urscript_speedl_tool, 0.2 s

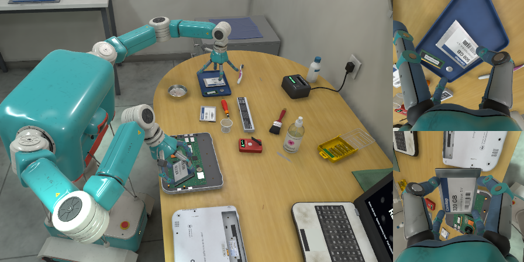R -28 757 624, 53 85 -8, -70 48 53, 87, tips 0 -50 123, 51 0 123, 0 50 124, -52 0 123. L 126 854 1284, 0 100 0, -19 0 98, 77, tips 0 49 123, 95 0 109, 0 -42 123, -95 0 110. Base. Camera 1674, 2 69 72, 100 -3 0

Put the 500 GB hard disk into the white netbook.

speedl(in_tool([0.000, 0.000, 0.000, 0.00, 0.00, 0.00]), a=5) # right
rq_move(109) # right
set_thumb([0.000, 0.000, 0.000]) # right
set_index([0.000, 0.000, 0.000]) # right
set_middle([0.000, 0.000, 0.000]) # right
set_ring([0.000, 0.000, 0.000]) # right
speedl(in_tool([-0.003, 0.003, 0.024, 0.00, 0.00, 0.00]), a=5) # left
rq_move(98) # left
set_thumb([0.000, -0.008, 0.000]) # left
set_index([0.000, 0.000, 0.000]) # left
set_middle([0.000, 0.000, 0.000]) # left
set_ring([-0.001, 0.000, -0.005]) # left
set_base([0.000, 0.000, 0.00])
